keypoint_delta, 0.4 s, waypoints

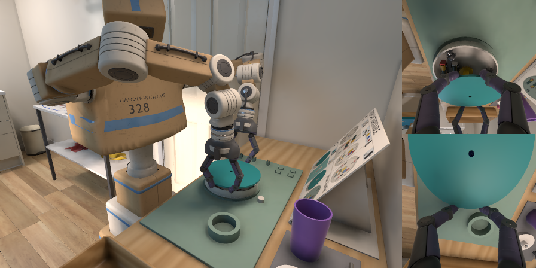R 60 327 519, 3 100 7, 90 0 -43, 40, tips 0 -29 146, 0 28 147. L 138 327 686, -14 94 -31, 91 -1 -42, 40, tips 0 29 146, 0 -28 146. Base. Camera 410, 0 32 95, 100 -1 0

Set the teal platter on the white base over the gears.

R511510548506499502498499506t500501500i500499500 L508510540494500502503500499t500496499i500505499 B500499500
